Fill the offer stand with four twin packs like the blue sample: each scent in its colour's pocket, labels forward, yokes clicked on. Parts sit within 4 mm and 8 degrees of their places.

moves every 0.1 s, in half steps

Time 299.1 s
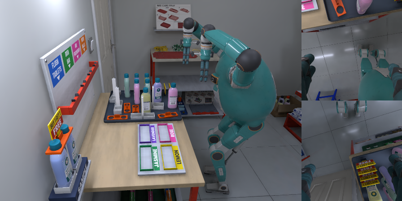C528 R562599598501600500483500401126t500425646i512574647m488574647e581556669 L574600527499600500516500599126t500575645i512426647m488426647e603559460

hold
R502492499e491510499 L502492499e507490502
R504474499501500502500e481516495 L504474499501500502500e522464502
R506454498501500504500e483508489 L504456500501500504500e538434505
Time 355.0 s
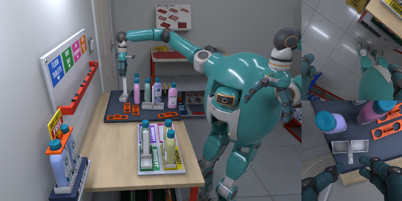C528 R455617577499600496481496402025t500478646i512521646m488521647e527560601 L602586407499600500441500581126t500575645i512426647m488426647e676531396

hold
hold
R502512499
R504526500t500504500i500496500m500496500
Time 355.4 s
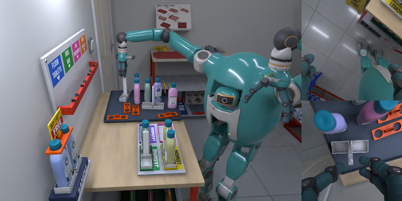C528 R456619577500600496481496402025t500478646i512521646m488521647e527561601 L602586407499600500441500581126t500575645i512426647m488426647e676531396

R504534500500502500500t500504499i500498500m500497500
R503536501t500503500i500497500m500497500
R500534500t500505500i500495500m500495500
R500528500m500495500
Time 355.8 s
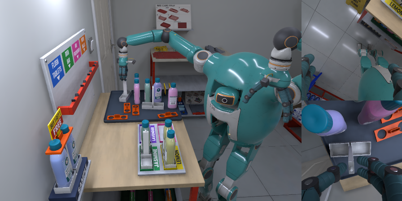C528 R456626577500600496480496402015t500484645i512516647m488516647e528561601 L602586407499600500441500581126t500575645i512426647m488426647e676531396

R500516500t500505500i500495500m500495500
Rt500502500i500498500m500498500
Rt500505498i500496499m500496499
Rt500510496i500492497m500492497
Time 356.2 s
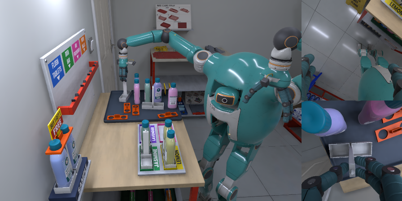C528 R456627577500600496480496402008t500488645i512512646m488512646e527561601 L602586407499600500441500581126t500575645i512426647m488426647e676531396

Rt500515493i500489495m500488495
hold
Rt500513494i500490496
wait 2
R500486500
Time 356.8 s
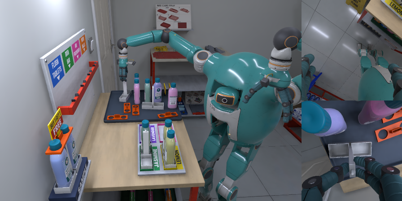C528 R456627577500600496480496402005t500489644i512511646m488511646e527561601 L602586407499600500441500581126t500575645i512426647m488426647e676531396

R500468500
R498448494
R496436484500498500500
R492442458
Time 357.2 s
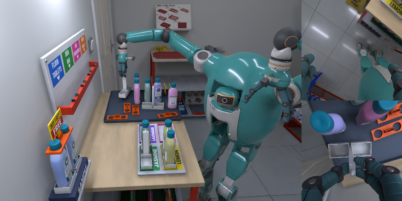C528 R456619576499600496480495402005t500489644i512511646m488511646e527560601 L602586407499600500441500581126t500575645i512426647m488426647e676531396

R489458432500496500500
R486478403500494500500
R486492381500492500500
R494500372498492501500
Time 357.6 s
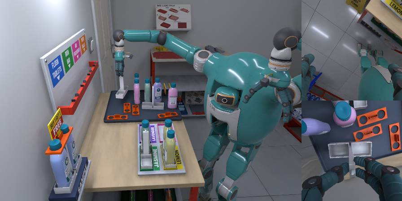C528 R453611556500600496485495401005t500489644i512511646m488511646e519564594 L602586407499600500441500581126t500575645i512426647m488426647e676530396

R502500371498492501500e453512451
R511500372500492500500e458508446
R519500371500492500500e458508441
R528500373498492501500
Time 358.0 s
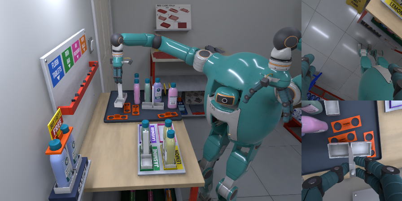C528 R455611531500600495490495401005t500489644i512511646m488511646e509566581 L602586407499600500441500581126t500575645i512426647m488426647e676531396

R538500376498492501500
R548498381497492499500
R556500384497490499500
R564502388498490501500
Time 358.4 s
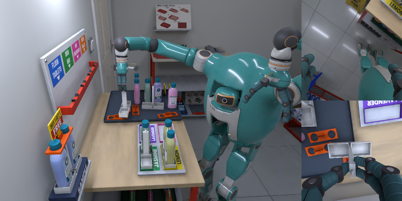C528 R466611501500600495498495400005t500489644i512511646m488511646e502569568 L602586407499600500441500581126t500575645i512426647m488426647e676531396

R570504392500492500500e480500437
R576508398499492498500e484498436
R581512405497492499500e486502437
R578520419498494501500
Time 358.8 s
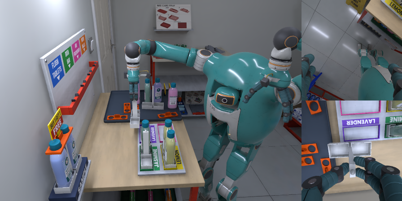C528 R481613482501600495503495400005t500489644i512511646m488511646e498569554 L602586407499600500441500581126t500575645i512426647m488426647e676530397

R567528436500496500500
R544530459499496498500
R523526481
R509516495
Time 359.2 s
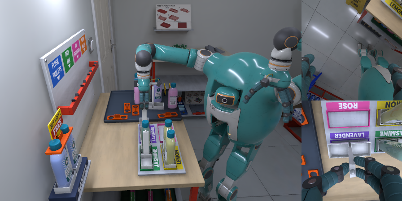C528 R494619469501600495506495400005t500489644i512511646m488511646e497572546 L602586407499600500441500581126t500575645i512426647m488426647e676530396

hold
hold
hold
R498502501
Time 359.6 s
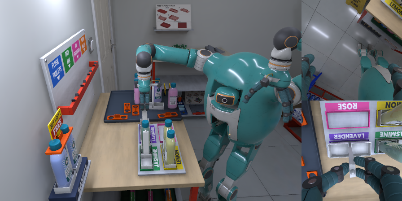C528 R494620469501600494506494400005t500489644i512511646m488511646e497572546 L602586407499600500441500581126t500575645i512426647m488426647e676530396

R498506501
R500512500
R500514500
R500516500
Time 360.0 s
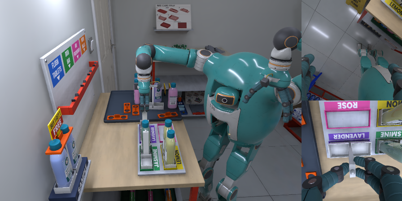C528 R494622469501600494506494400005t500489644i512511646m488511646e497573547 L602586407499600500441500581126t500575645i512426647m488426647e676531396

R500518500
R500518500
R500514500
hold
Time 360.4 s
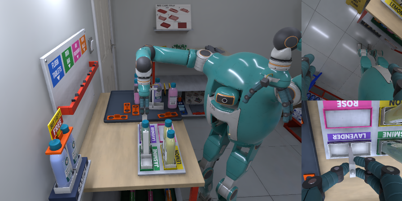C528 R494626469501600494506494400005t500489644i512511646m488511646e497575547 L602586407499600500441500581126t500575645i512426647m488426647e676531396

hold
Rt500509496i500492497m500492497
Rt500503499i500497499m500497499
Rt500499500i500501500m500501500
Rt500498500i500502500m500502500
R500502500t500498500i500502500m500502500
hold
R500498500t500497500i500503500m500503500
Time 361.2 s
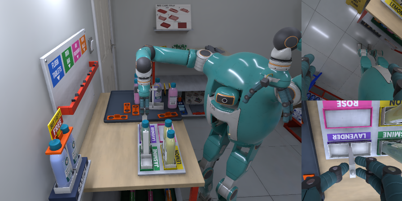C528 R494626469501600494506494400010t500486645i512514646m488513646e497575547 L602586407499600500441500581126t500575645i512426647m488426647e676531396

R500486500t500495500i500505500m500505500
R501470502
R500452506t500488501i500511501m500512501
R498440516500502500500t500486501i500513501m500513501
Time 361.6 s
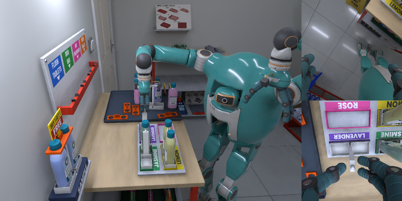C528 R494620470501600494506494400023t500480645i512520646m488520646e497573547 L602586407499600500441500581126t500575645i512426647m488426647e676531396

R494438541500506500500m500511500e510466537
R491446572500510500500i500506500e516466563
R487460599503512501500e523474588
R483472618503514501500
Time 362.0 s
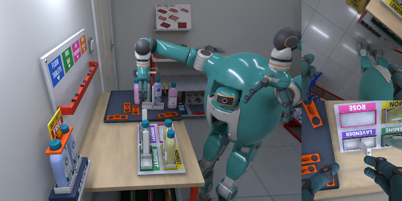C528 R492609481500600494501494400044t500469646i512530647m488530647e500566560 L602586407499600500441500581126t500575645i512426647m488426647e676531396

R483482624502516499500
R483488624502518499500
R483492624504516499500
R483494624504516499500
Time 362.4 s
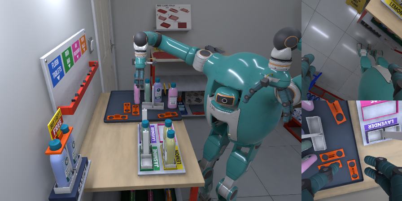C528 R488605508499600495489495401045t500469646i512530647m488530647e511563583 L602586407499600500441500581126t500575645i512426647m488426647e676531396

R483494624502516499500
R483494624502516499500
R483494624504516499500
R483496624504518499500
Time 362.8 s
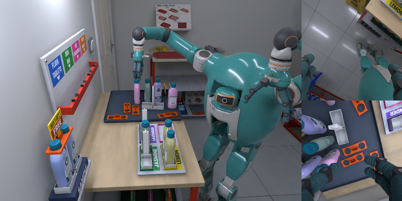C528 R484604535499600497477497403045t500469646i512530647m488530647e527559600 L602586407499600500441500581126t500575645i512426647m488426647e676531396

R482498625502518499500
R482502625502516499500e563488536
R483508624502516499500
R483516618503516501500
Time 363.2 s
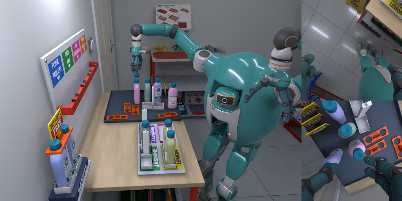C528 R480604562500600498465498406045t500469646i512530647m488530647e541555608 L602586407499600500441500581126t500575645i512426647m488426647e676531396

R487530599504514500500
R491538576502510499500
R494536545
R496530519
